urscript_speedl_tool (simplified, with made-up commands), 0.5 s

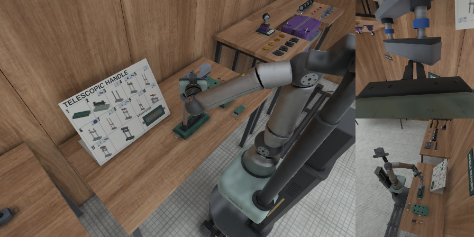R 61 563 786, -2 7 100, -100 0 -2, 8. Base. Camera 1633, 0 74 67, 100 0 0

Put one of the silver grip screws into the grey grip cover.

speedl(in_tool([0.016, 0.000, 0.001, 0.00, 0.00, 0.00]), a=5)
rq_move(255)
set_base([0.000, 0.000, 0.000])
